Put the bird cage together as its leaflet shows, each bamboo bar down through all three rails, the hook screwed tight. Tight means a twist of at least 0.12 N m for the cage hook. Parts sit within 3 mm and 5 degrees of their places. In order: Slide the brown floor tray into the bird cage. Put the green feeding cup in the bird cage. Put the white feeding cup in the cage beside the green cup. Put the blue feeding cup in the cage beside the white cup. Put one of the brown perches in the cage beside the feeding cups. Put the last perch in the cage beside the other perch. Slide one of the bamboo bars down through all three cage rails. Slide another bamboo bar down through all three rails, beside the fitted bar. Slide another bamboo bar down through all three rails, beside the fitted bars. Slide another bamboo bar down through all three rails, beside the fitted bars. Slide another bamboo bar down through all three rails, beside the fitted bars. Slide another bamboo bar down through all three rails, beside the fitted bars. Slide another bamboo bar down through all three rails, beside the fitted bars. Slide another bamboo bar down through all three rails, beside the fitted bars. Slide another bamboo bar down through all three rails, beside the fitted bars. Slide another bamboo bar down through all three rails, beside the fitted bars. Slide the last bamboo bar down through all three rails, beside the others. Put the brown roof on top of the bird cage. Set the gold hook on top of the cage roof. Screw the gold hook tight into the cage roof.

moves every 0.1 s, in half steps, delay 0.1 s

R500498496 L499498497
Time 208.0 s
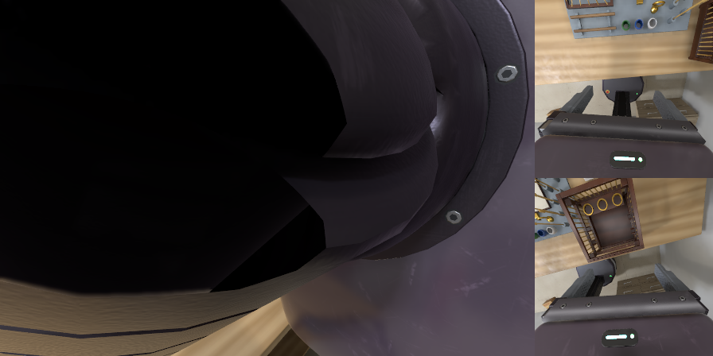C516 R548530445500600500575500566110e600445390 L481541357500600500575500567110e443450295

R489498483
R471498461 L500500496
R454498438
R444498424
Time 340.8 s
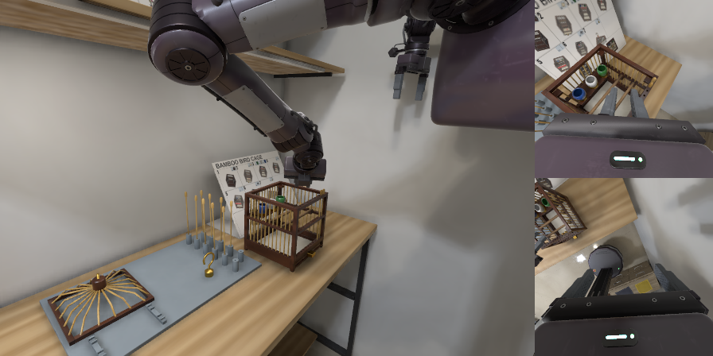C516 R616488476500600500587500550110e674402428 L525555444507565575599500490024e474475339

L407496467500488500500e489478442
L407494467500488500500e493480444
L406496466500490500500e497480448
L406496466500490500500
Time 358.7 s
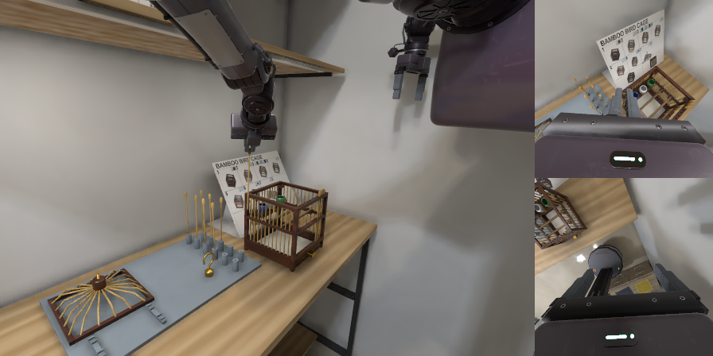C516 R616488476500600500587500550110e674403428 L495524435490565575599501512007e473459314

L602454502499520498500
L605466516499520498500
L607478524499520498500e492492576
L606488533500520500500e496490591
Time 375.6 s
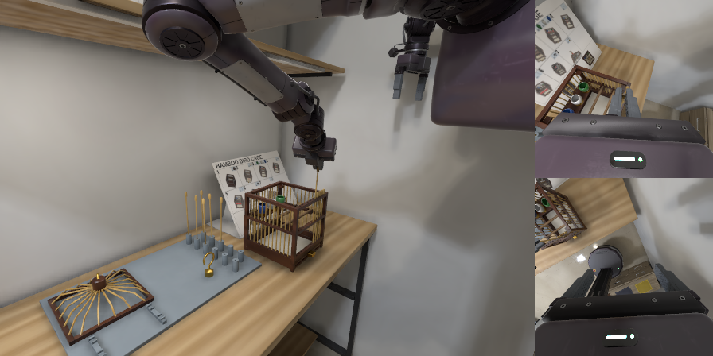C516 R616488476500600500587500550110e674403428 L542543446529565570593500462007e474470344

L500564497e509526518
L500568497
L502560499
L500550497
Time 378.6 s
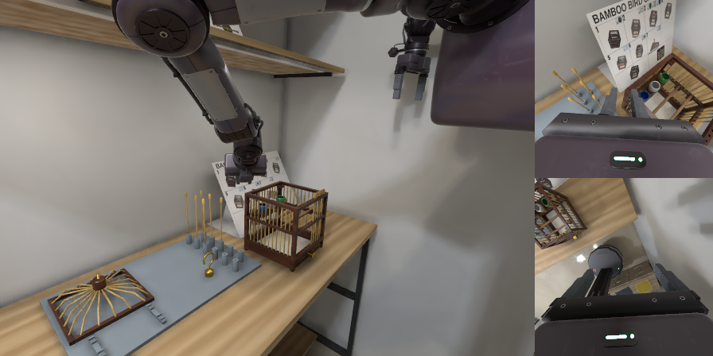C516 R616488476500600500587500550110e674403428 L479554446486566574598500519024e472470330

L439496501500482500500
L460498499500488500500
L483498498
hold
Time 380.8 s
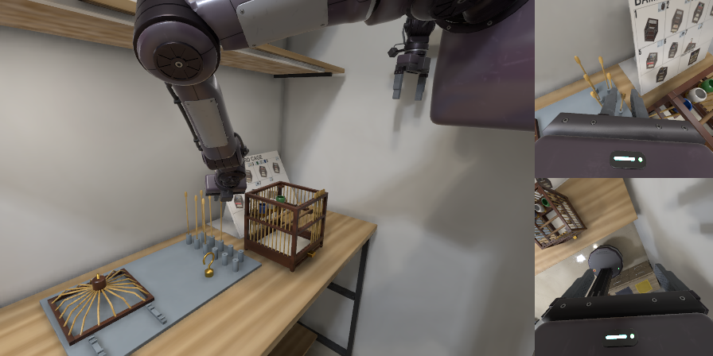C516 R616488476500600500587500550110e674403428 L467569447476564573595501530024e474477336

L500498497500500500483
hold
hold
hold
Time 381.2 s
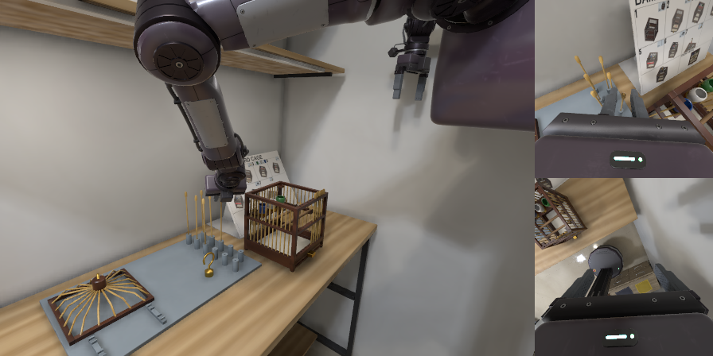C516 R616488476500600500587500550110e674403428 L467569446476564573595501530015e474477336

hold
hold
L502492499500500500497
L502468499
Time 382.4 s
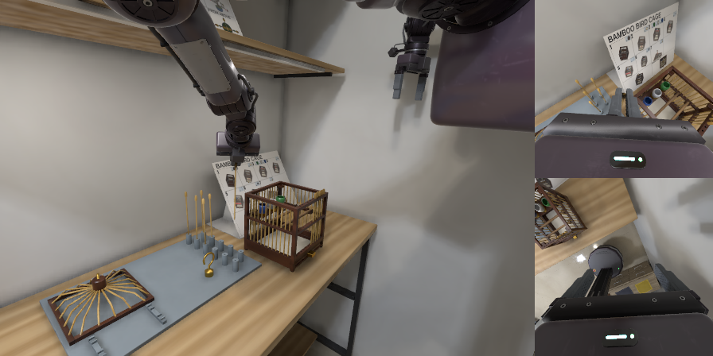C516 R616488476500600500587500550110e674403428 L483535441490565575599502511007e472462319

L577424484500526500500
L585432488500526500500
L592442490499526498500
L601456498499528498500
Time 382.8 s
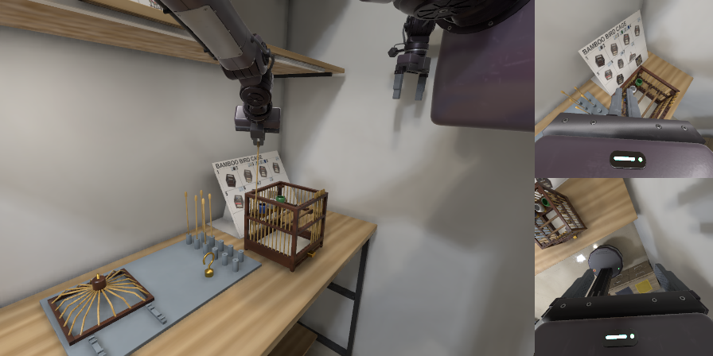C516 R616488476500600500587500550110e674403428 L501520439505565576600501492007e472459316

L608468503499528498500e494488541
L610484509499526498500e493492555
L607494511500524500500e495498563
L600500512500522500500
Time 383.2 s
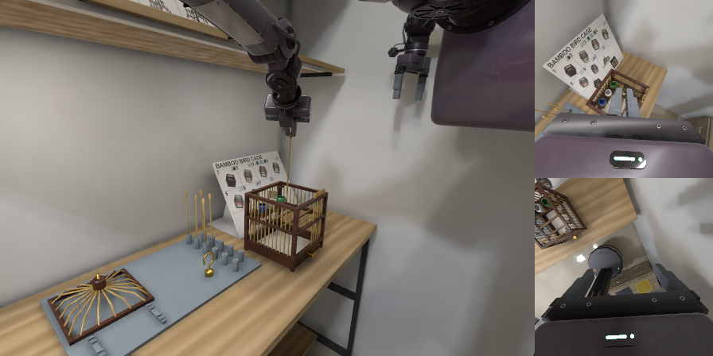C516 R616489476500600500587500550110e674403428 L524516441521566573596501472007e471457326

L586502511500518500500
L562508507499514498500
L537514501499508498500
L516508497500504500500
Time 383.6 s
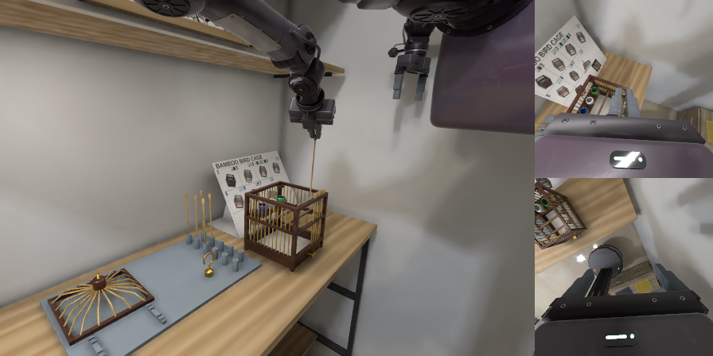C516 R616489477500600500587500550110e674403428 L539518443528566569593500462007e472459336

hold
hold
hold
hold
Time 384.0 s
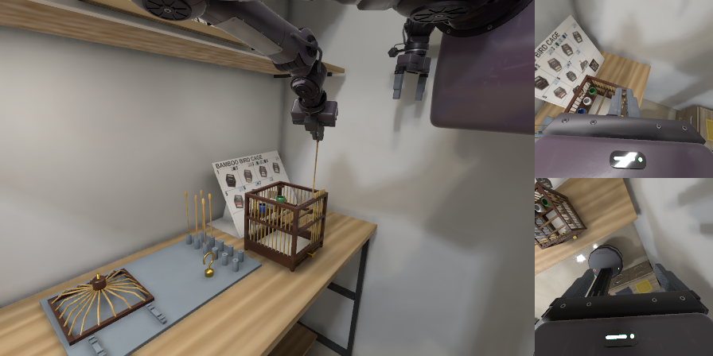C516 R616488476500600500587500550110e674403428 L539518443529566569592500462007e472459337

L499500498
hold
hold
hold
L500498497
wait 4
L503502500
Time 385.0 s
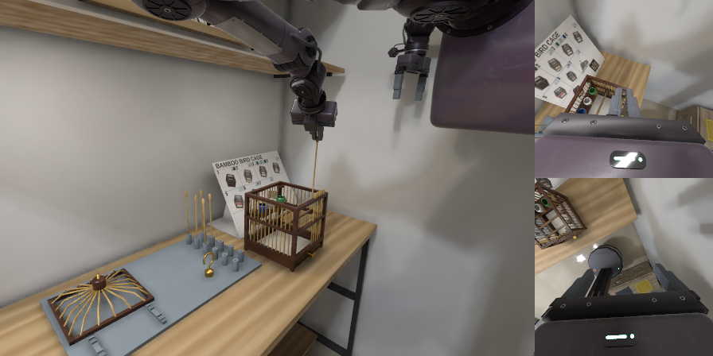C516 R616488476500600500587500550110e674403428 L539519443529566569592500462007e472459336

L504504502
L503508500
L502510499
L502512499
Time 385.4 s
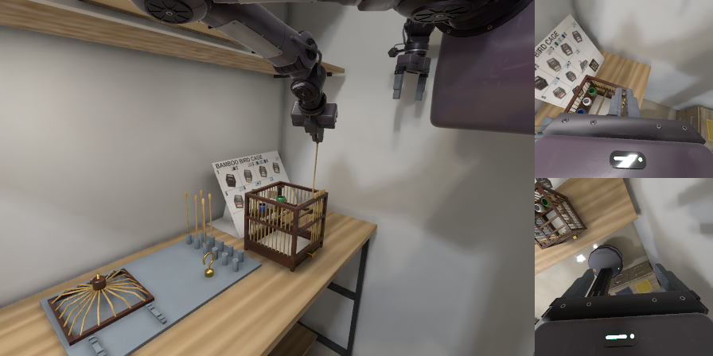C516 R616488476500600500587500550110e674403428 L539520443529566569592500462007e472460338

L500512497
hold
L500502497
hold
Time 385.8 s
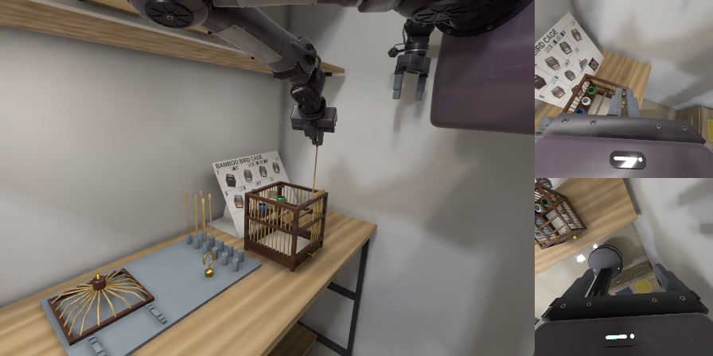C516 R616488476500600500587500550110e674403428 L539522443529566569592500462007e472461338

hold
L502516496
L502534496
L500542497
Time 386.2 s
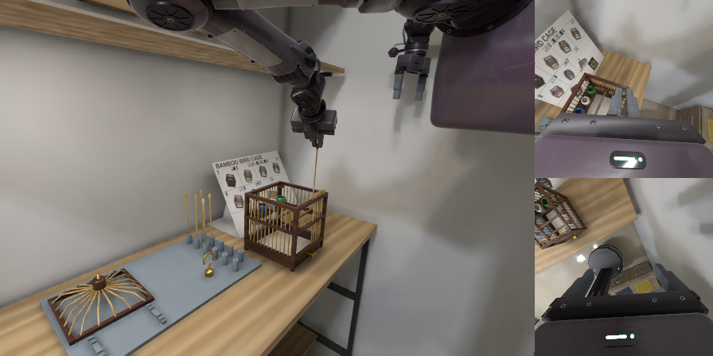C516 R616488476500600500587500550110e674403428 L539526443529566569592500462007e472463338

L500540497e501516504
L502536496503500500500e502510506
L500534497
L500530497
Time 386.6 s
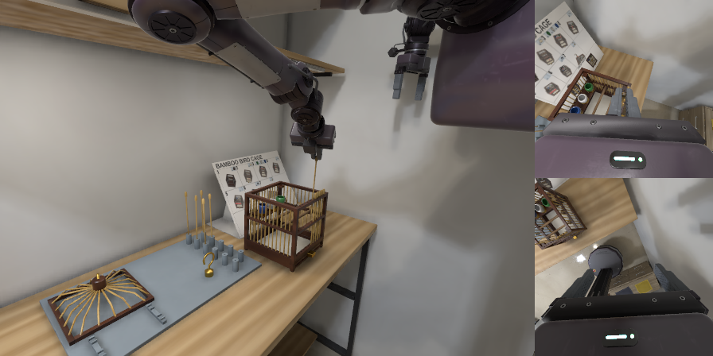C516 R616489476500600500587500550110e674403428 L539535443529566570592501462007e472466339

L500524497
L500524497
L500524497
L500524497
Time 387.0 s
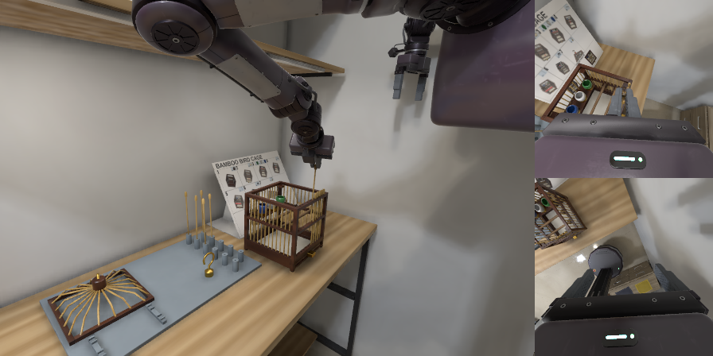C516 R616488476500600500587500550110e674403428 L539541443529565570592501462007e473469339

L500530497
L500546497
L500564497
L500568497e511528520
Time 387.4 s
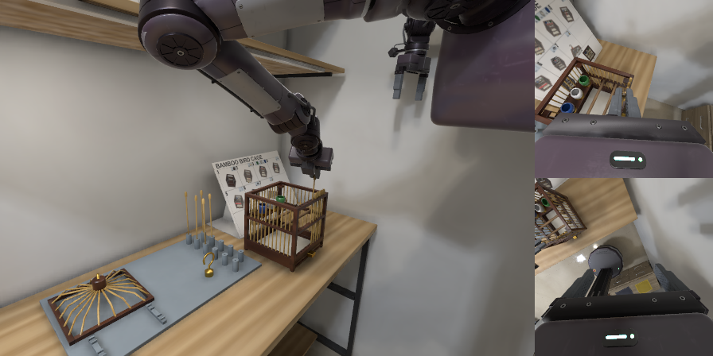C516 R616488476500600500587500550110e674403428 L539551443529566570592501462007e474474341

L500562497e511524520
L500548497
L500534497
L500518497
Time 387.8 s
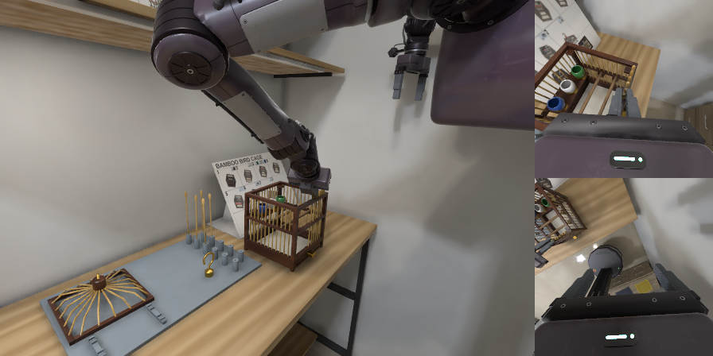C516 R616489476500600500587500550110e674402428 L539563443529565570592500462007e476479344

hold
hold
L500500497500500500511
hold
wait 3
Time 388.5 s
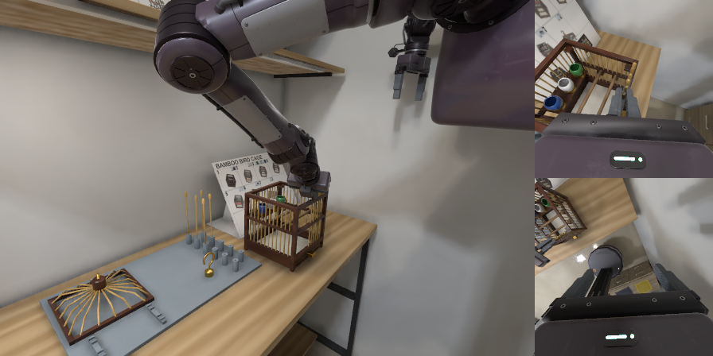C516 R616488476500600500587500550110e674402428 L539563443529565570592500462007e476479344

hold
L500494497
L493474488500498500500
L478454479500496500506
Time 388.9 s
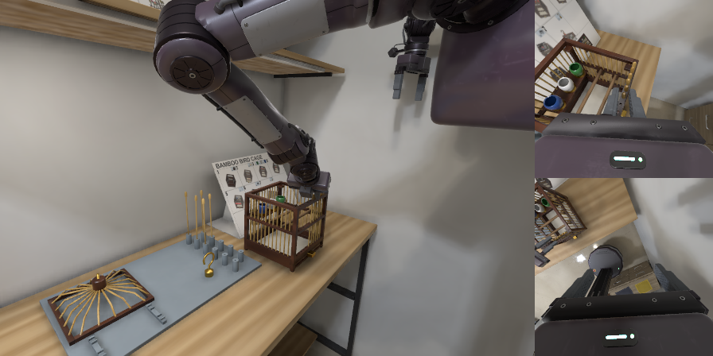C516 R616489477500600500587500550110e674402428 L539563443529566570592500462018e476478342

L445462483500488500500
L414480492500480500500e490478462
L399492496500476500500e492478468
L395494500500474500500
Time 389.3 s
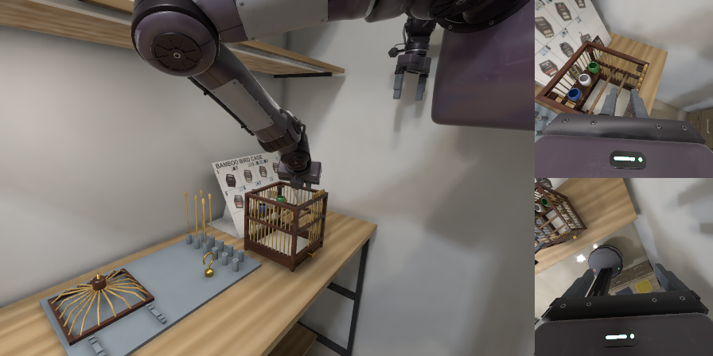C516 R616488476500600500587500550110e674403428 L525556440521566572596500472024e473472333

L394496503500474500500
L396496502500474500500
L398496498500474500500
L398494498500474500500
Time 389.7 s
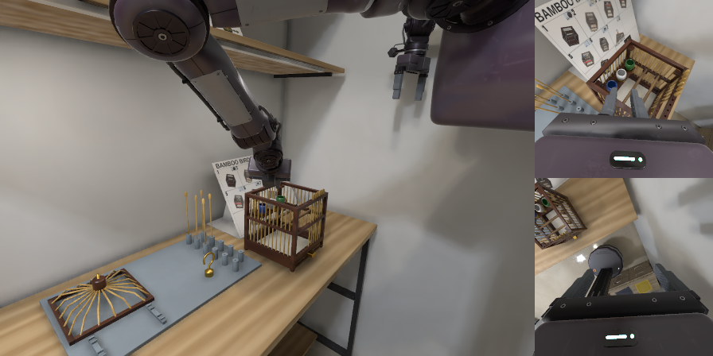C516 R616488476500600500587500550110e674403428 L504555441508566575599500490024e473471328

L398496498500474500500e498488494
L396494499501474502500
L396494502501476502500
L399496499500476500500
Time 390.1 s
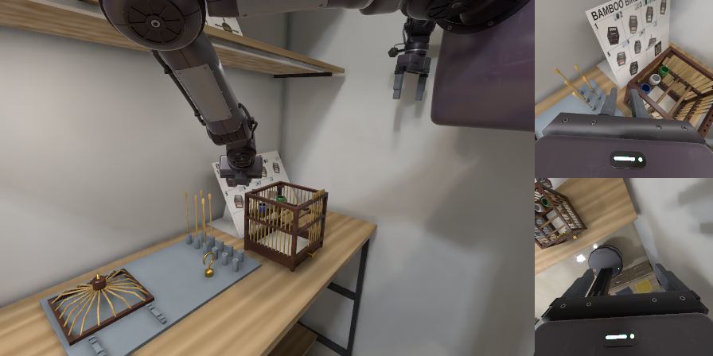C516 R616488476500600500587500550110e674403428 L478554441491565575599500512024e472469324

L409496499500476500500
L421496497500478500500
L443496497500486500500
L465494498498492501500
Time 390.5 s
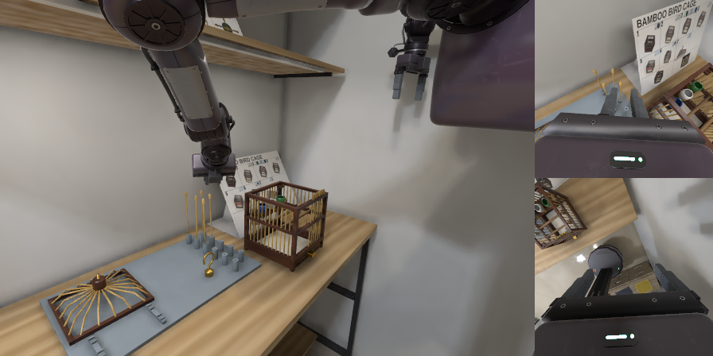C516 R616488476500600500587500550110e674403428 L458554441479566572596500528024e472469324

L484496500498494501500
hold
hold
L503498497
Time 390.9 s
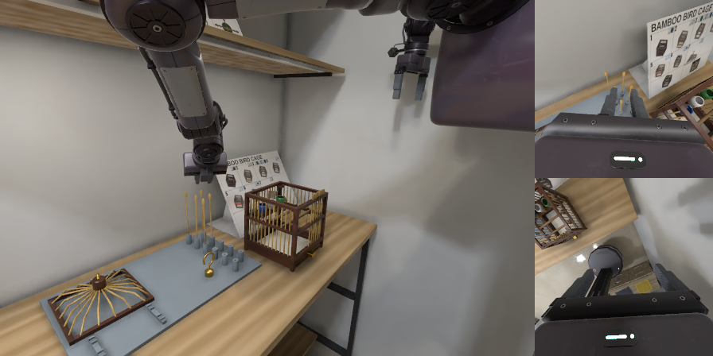C516 R616488476500600500587500550110e674403428 L455554441476566571595500531024e472469325

hold
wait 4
L504498499
hold
hold
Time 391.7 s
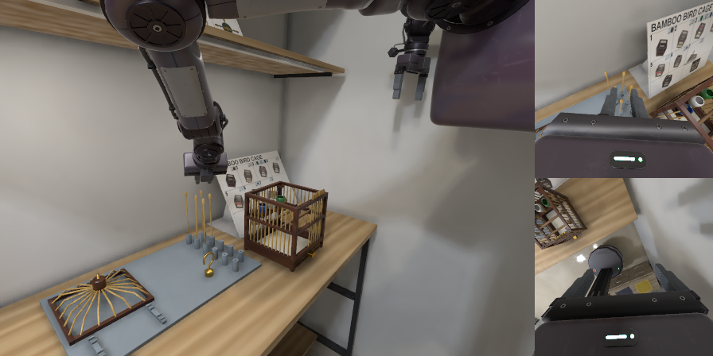C516 R616488476500600500587500550110e674403428 L455554441476566571595500531024e472469325

hold
L501520502502502499500
L500544503e503518529
L497552503e504520533
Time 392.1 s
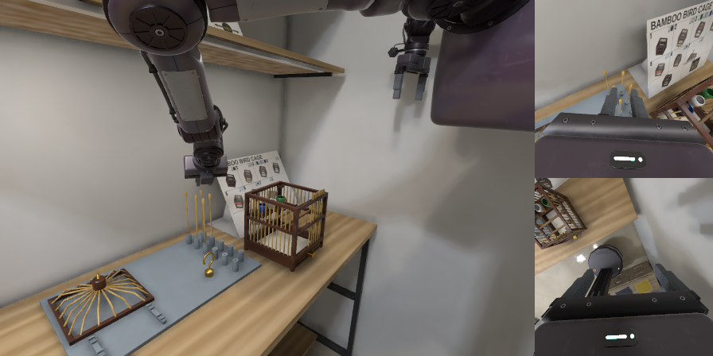C516 R616488476500600500587500550110e674403428 L455557441478566572595499530024e472470326

L497548503502500499500e504520530
L498542501e506522526
L502530499500500500500
L503516497
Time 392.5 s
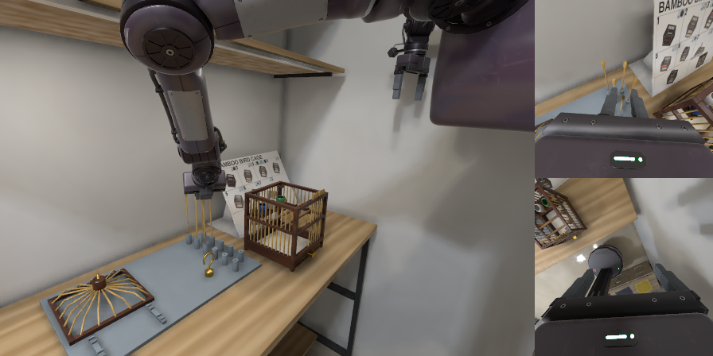C516 R616488476500600500587500550110e674402428 L454568442478566572595498530024e474475332

hold
hold
L502498499500500500483
hold
hold
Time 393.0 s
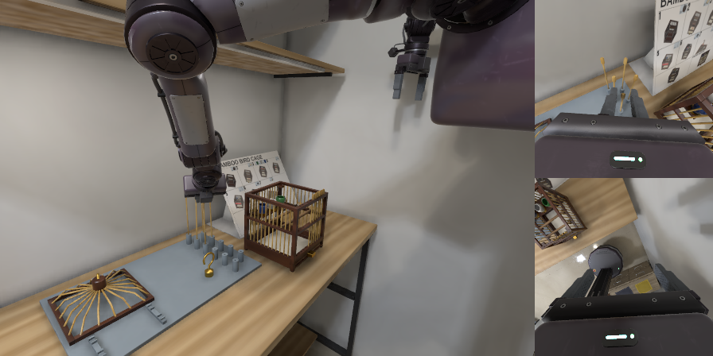C516 R616488476500600500587500550110e674403428 L454569442478566572595499530024e474475332

hold
hold
hold
L502492499
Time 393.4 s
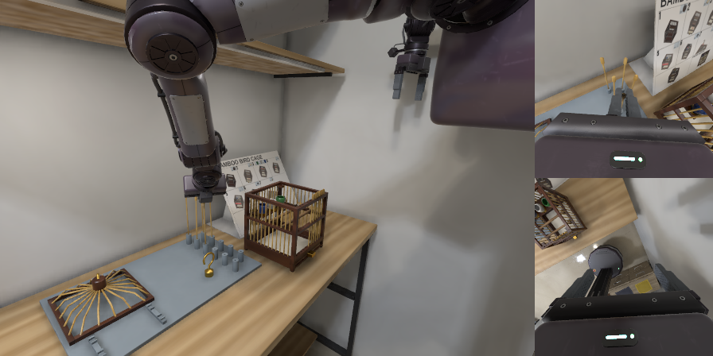C516 R616488476500600500587500550110e674403428 L454569442478566572595499530007e474475332

L502470499
L503446497
L509430495500502500500
L523422494500506500500
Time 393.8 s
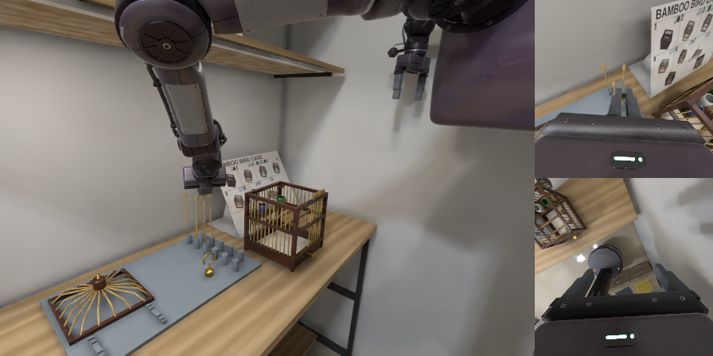C516 R616488476500600500587500550110e674403428 L455559442479566572595499530007e473471328

L548426490500512500500
L573434485500518500500
L583438485500522500500
L586438485500522500500
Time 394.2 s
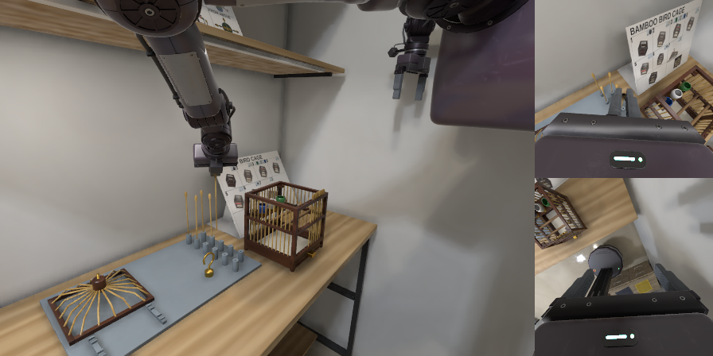C516 R616488476500600500587500550110e674403428 L469544439487566574598499518007e473465319

L586440485500522500500
L584440483500522500500
L586442482500522500500e503480487
L588442485500522500500
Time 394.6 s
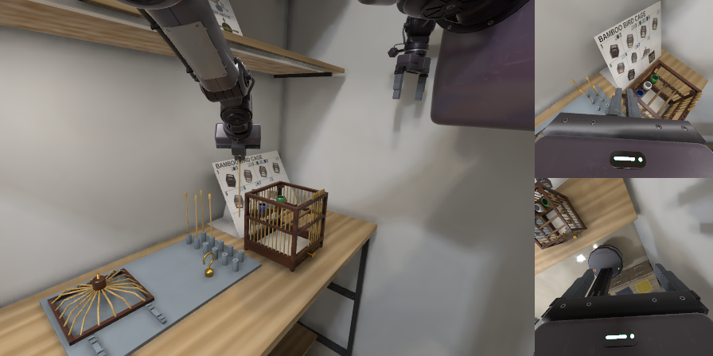C516 R616488476500600500587500550110e674403428 L487531436500566575600499501007e473461312

L589446490500524500500
L591450491500524500500
L594454496500522500500
L600462499500524500500
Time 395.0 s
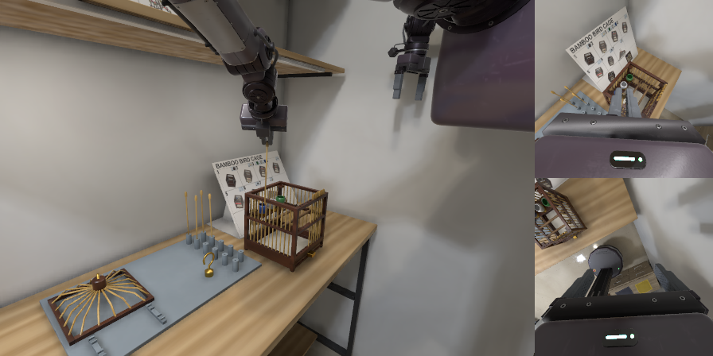C516 R616488476500600500587500550110e674403428 L507520434513566574599499484007e473459312

L599474508501524502500
L599484515500522500500e490492564
L592494518500520500500e491496569
L579500518500518500500e496504565
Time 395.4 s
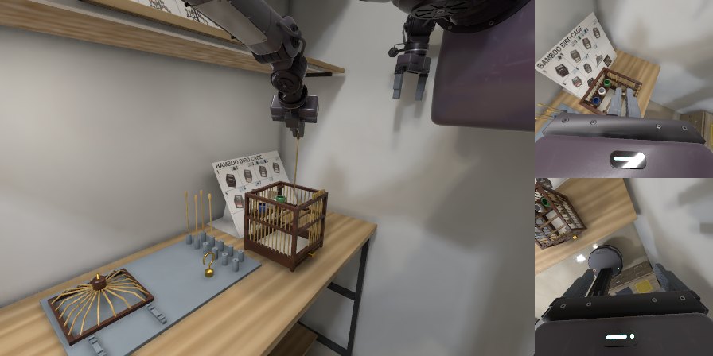C516 R616488476500600500587500550110e674403428 L529516437525566571595500467007e471458324

L554510510500512500500e499506547
L531512503500506500500
L513508500
L503502497
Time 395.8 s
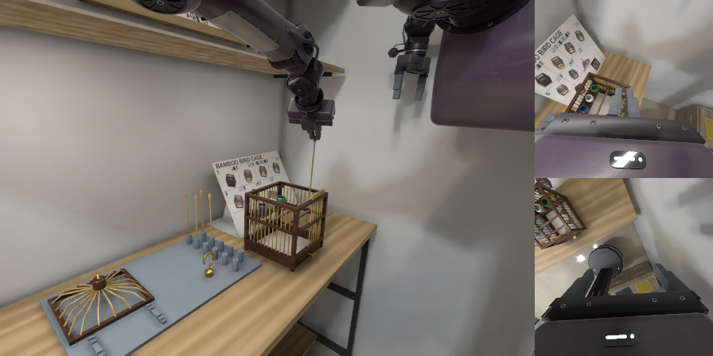C516 R616489477500600500587500550110e674403428 L537518439529566569592500462007e471459332

hold
hold
hold
hold
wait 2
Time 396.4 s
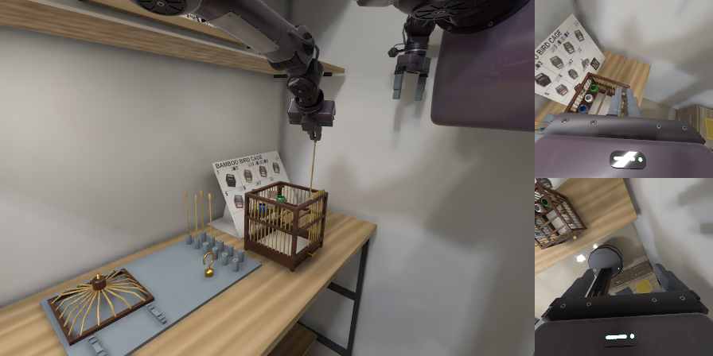C516 R616488476500600500587500550110e674403428 L537518439529566570592500462007e471459332

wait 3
L503502500
L505506503
L504508505
L503510503
L502514499
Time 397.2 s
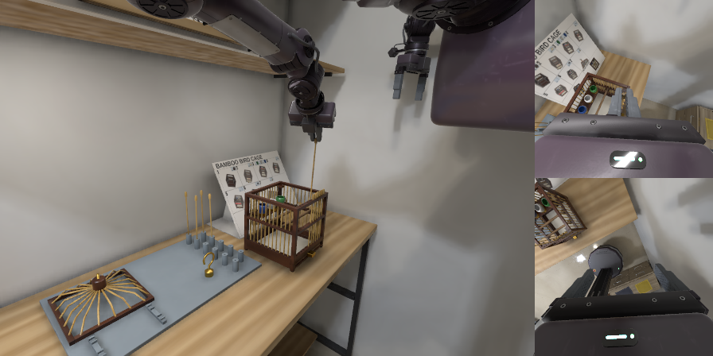C516 R616488476500600500587500550110e674403428 L537520441529566570592500462007e471460333

L502514496
L500508497
hold
hold
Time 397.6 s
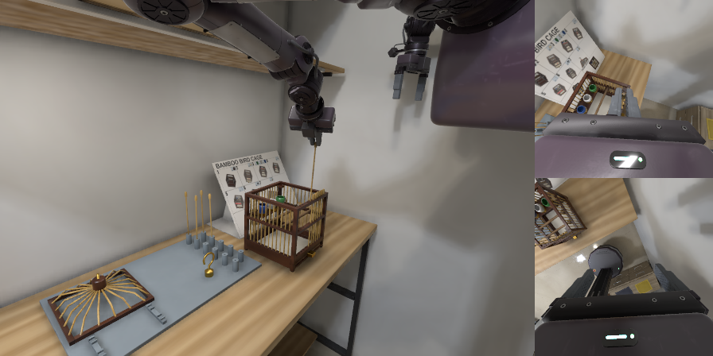C516 R616488476500600500587500550110e674403428 L537522441529566570592500462007e472461333

hold
L500516497
L502534496
L501542494503500500500
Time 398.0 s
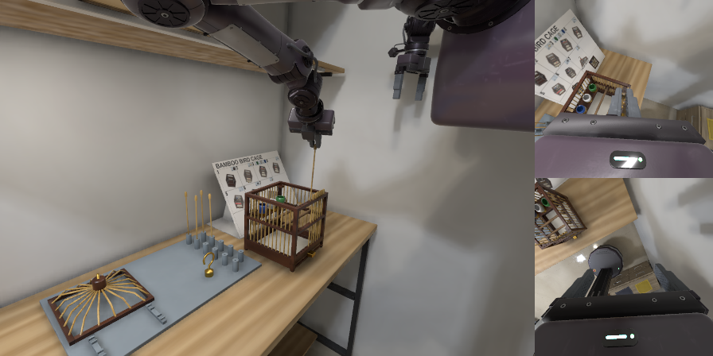C516 R616488476500600500587500550110e674403428 L537526441529566569592500462007e472463334

L499540496
L499536496502500499500
L500534497
L500530497
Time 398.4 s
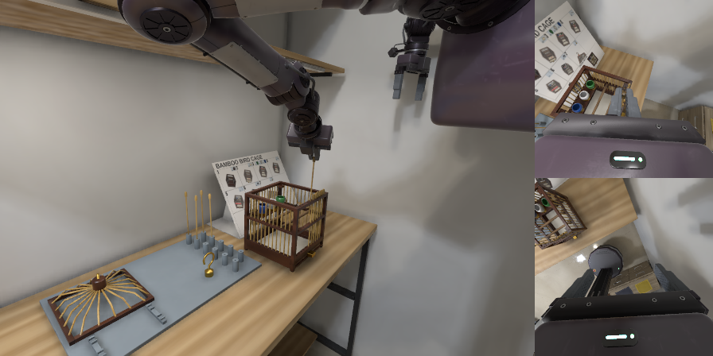C516 R616488476500600500587500550110e674403428 L537535440529565570592500462007e472467334

L500526497
L500524497e502506509
L502524496e500502510
L500524497e502508509
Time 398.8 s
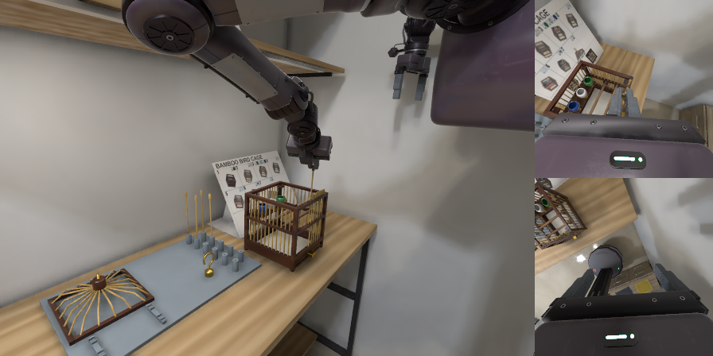C516 R616488476500600500587500550110e674403428 L537541440529565570592500462007e472468335

L500530497
L502546499
L500562497
L500566497
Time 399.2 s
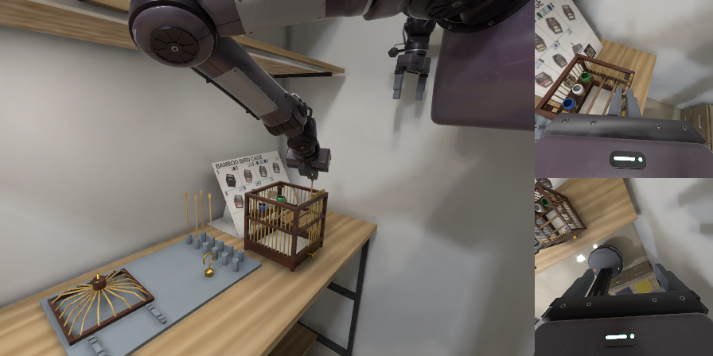C516 R616488476500600500587500550110e674403428 L537551440529565570592500462007e474473337

L500564497
L500550497e508520519
L500534497
L502516499
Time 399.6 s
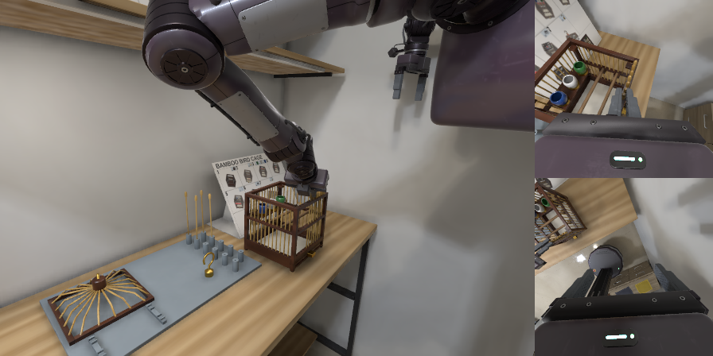C516 R616489476500600500587500550110e674403428 L537563440529565570592500462007e475478340

hold
hold
L500500497500500500511
hold
hold
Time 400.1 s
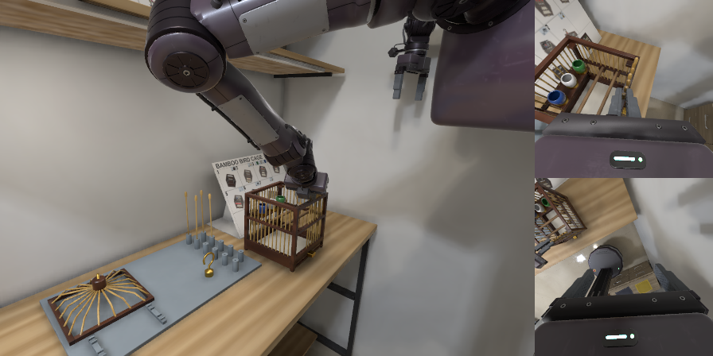C516 R616488476500600500587500550110e674403428 L537563440529565570592500462013e475479340

hold
L495484494500500500506
L482460484500498500500
L456454487500490500500
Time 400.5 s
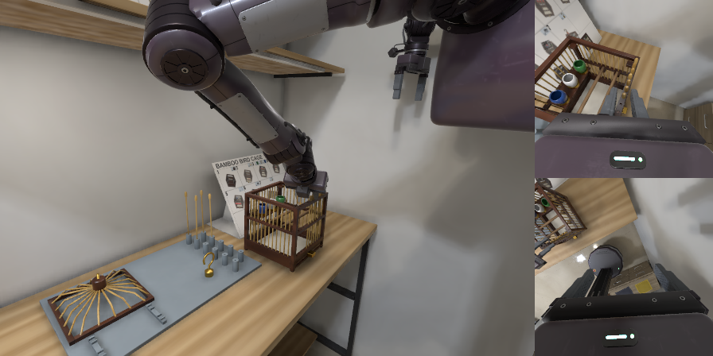C516 R616489477500600500587500550110e674403428 L535559439529565570593500462024e474477337

L420472503500480500500
L396488517500474500500
L388494524500472500500e497486490
L388496524500470500500e497488497
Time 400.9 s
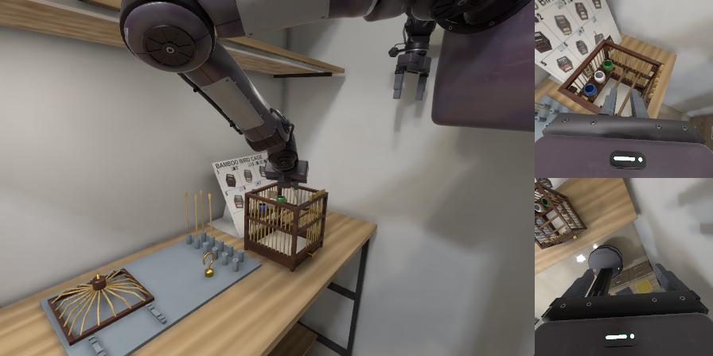C516 R616488476500600500587500550110e674403428 L514556442516565574598500480024e473473331

L391496524500470500500
L390494522498472501500
L391492521498472501500
L390494519500470500500
